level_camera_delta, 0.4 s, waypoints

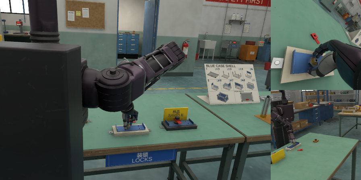R -14 469 917, 1 100 -1, 33 1 94, 37, tips 12 15 104, 20 64 105, 5 64 105, -8 34 55, -18 33 49. Base. Camera 504, 2 30 95, 100 -5 0

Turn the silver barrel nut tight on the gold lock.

R501499499499415500499t500500500i500500500m500500500r500500501l500500501 B500500500
